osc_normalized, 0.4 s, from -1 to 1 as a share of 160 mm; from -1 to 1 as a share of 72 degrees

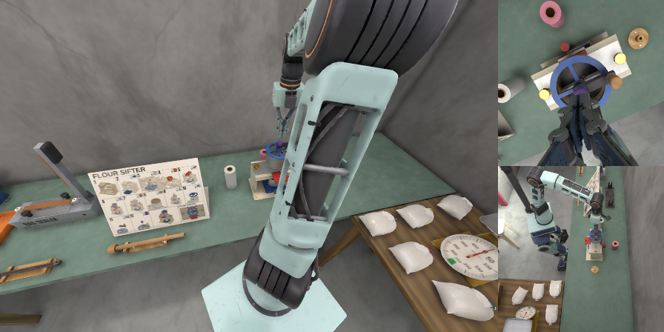R 387 -303 339, 0 0 -100, -50 -87 0, 0. Base. Camera -11 93 727, 58 -36 -73, -52 -85 0

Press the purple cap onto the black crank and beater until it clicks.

[-0.131, 0.111, 0.242, -0.001, -0.002, 0.000, 0.10, 0.000, 0.000, 0.000]
